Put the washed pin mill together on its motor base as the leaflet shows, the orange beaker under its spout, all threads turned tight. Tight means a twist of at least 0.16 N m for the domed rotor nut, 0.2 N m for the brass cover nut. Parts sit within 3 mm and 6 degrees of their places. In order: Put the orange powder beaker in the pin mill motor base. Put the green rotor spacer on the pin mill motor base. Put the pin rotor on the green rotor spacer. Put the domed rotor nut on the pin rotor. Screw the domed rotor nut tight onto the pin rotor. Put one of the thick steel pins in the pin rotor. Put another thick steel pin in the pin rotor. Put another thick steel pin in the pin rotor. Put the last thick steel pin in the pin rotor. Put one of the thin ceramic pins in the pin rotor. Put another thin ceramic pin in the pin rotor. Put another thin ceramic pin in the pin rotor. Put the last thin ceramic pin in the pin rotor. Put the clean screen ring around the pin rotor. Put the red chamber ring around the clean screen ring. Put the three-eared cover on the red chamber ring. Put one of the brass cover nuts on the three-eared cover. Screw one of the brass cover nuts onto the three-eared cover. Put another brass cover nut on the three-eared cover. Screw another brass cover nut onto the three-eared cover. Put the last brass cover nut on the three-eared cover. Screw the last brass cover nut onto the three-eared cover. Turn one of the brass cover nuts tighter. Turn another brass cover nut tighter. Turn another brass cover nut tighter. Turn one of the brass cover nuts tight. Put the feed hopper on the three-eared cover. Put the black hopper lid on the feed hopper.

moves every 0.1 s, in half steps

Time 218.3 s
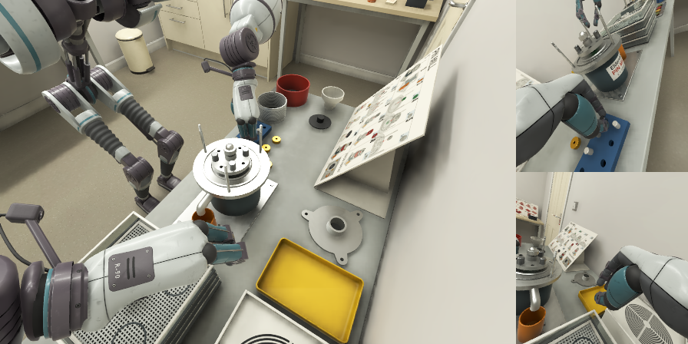C550 R481590283536587533589458516015t521540653i530576654m506575654e333543290 L489623383502600491474509596000t521458653i524429655m509445583e505547523

L500454500500492500500e497472499
L499442498500484500500e498466494
L498440496500474500500m500499499e499470492
L497444493500464500500e500470480
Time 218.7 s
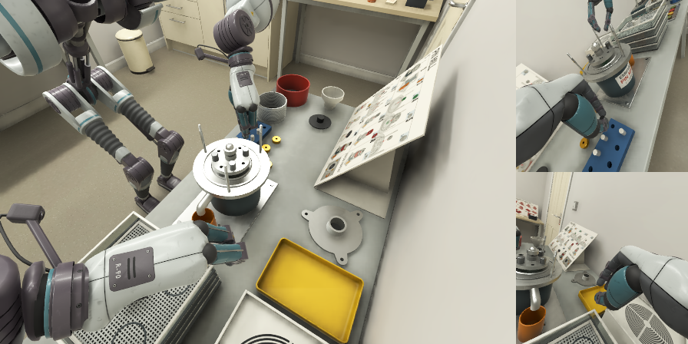C550 R481590283536588533589458516015t521540653i530576654m506575654e333544290 L489613383503600491466509594000t521458653i524429655m509445579e505542522

L498446490500460500500
L497452488502462499500
L498452486502462499500
L497450482501460497500e500458448
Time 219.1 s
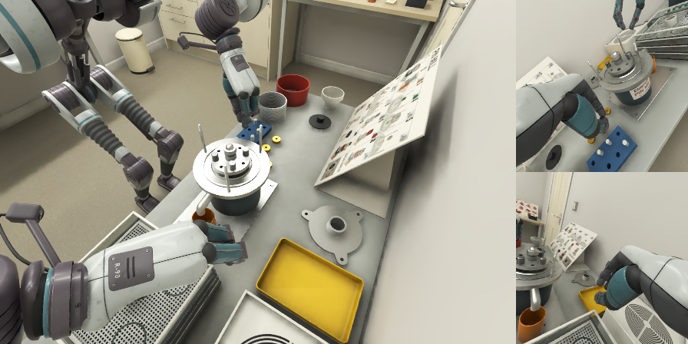C550 R481590283536587533589458516015t521540653i530576654m506575654e333543290 L488600380505600493439509578001t521458653i524429655m509444579e505535515

L494452481501460497500
L492452477502462499500
L494452475502462499500
L495454472502460499500e489456422
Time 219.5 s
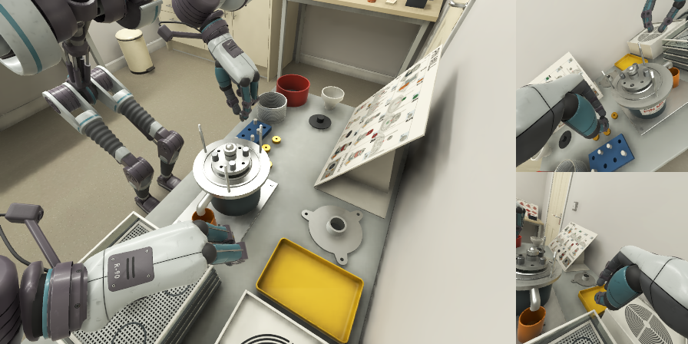C550 R481590283536587533589458516015t521540653i530576654m506575654e333544290 L487591377507600494421509561001t521458653i524429655m509444579e504527502

L493458468502460499500e485454417
L491460465502460499500
L491464463502462499500
L490466461502462499500
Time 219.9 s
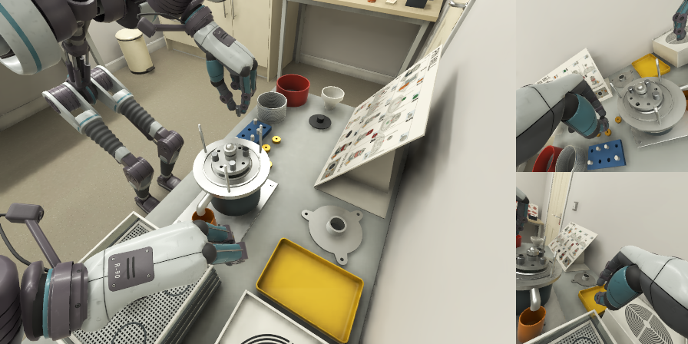C550 R481590283536587533589458516015t521540653i530576654m506575654e333543290 L486582369508600497406509532001t521458653i524429655m509444579e501520486

L490472456501460497500e474474409
L489478453501460497500e471478406
L487488449502462499500e469486407
L488498446500462500500e465488406
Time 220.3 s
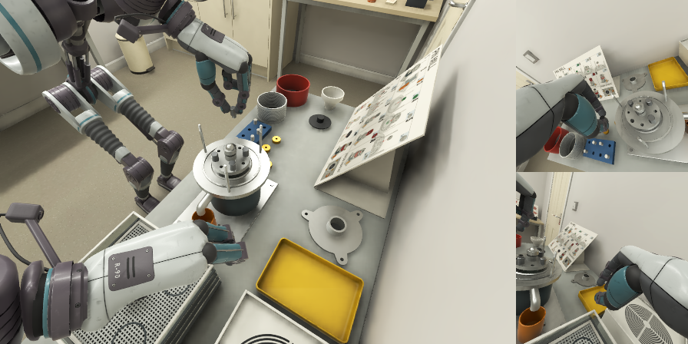C550 R481590283536587533589458516015t521540653i530576654m506575654e333543290 L483577360509600499400509504001t521458653i524429655m509444579e496515467

L490510450500464500500e460484411
L489516455501466497500t503487496e458478422
L490526461501474497500e464492431
L490534467500484500500e478510448
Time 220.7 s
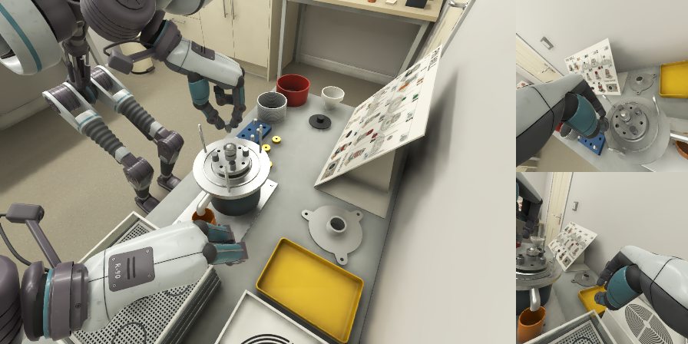C550 R481590283536587533589458516015t521540653i530576654m506575654e333543290 L481580350509600502402509480001t521458653i524429655m509444579e488513450

L496536480500494500500
L501526493
L500514500
hold
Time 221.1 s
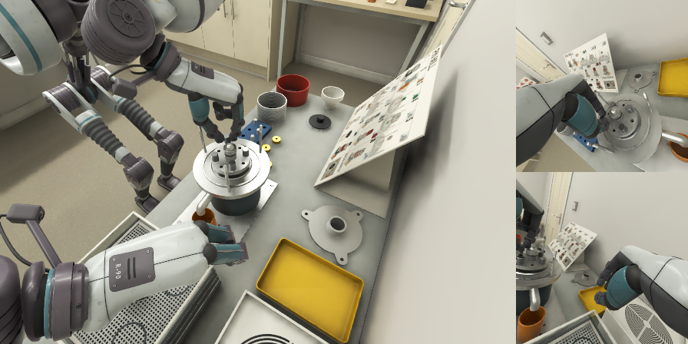C550 R482590283536587533589458516015t521540653i530576654m506575654e333544290 L481586348509600502403509478001t521458653i524429655m509444579e487516446

hold
hold
hold
L502500499499500503500
